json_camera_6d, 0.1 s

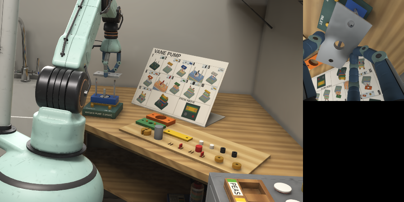R -186 -134 1599, -6 95 30, 18 -29 94, 35, tips 0 -64 146, 5 4 146, -5 4 146. Base. Camera 558, 7 -95 -31
{"arm": {"position": [-0.186, -0.134, 1.599], "rotation": [-0.982, -0.110, 0.154, 0.179, -0.288, 0.941], "gripper": 0.035, "thumb": [0.000, -0.064, 0.146], "index": [0.005, 0.004, 0.146], "middle": [-0.005, 0.004, 0.146]}, "base": [0.000, 0.000, 0.000]}

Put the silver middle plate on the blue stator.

{"arm": {"position": [-0.198, -0.134, 1.606], "rotation": [-0.984, -0.111, 0.143, 0.170, -0.293, 0.941], "gripper": 0.040, "thumb": [0.000, -0.030, 0.143], "index": [-0.024, -0.014, 0.119], "middle": [0.024, -0.014, 0.119]}, "base": [0.000, 0.000, 0.000]}
